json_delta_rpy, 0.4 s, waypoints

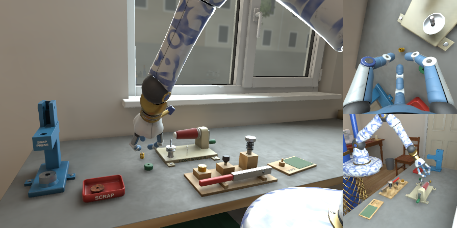R 657 10 70, 58 -19 -79, -75 25 -61, 26, tips 0 -21 146, 18 10 147, -18 10 147. Base. Camera 58 356 325, 78 -59 -22, -60 -80 3

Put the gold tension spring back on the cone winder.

{"arm": {"position": {"x": 33.0, "y": -12.5, "z": -37.1}, "thumb": {"thumb_x": 0.0, "thumb_y": 0.9, "thumb_z": 0.0}, "index": {"index_x": -1.4, "index_y": -0.4, "index_z": 0.1}, "middle": {"middle_x": 1.3, "middle_y": -0.9, "middle_z": 0.1}}, "base": {"forward": -0.1, "left": -0.2, "turn_left": 0.0}}
